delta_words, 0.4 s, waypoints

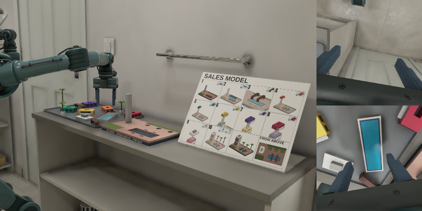R -245 328 1592, -1 100 1, 99 1 -11, 67. L -783 230 1812, 0 100 0, -74 0 68, 110. Base. Camera 1216, 0 21 98, 100 -2 0

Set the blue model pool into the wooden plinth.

R right 6 down 64 near 10 cw 6 L down 1 B500500500
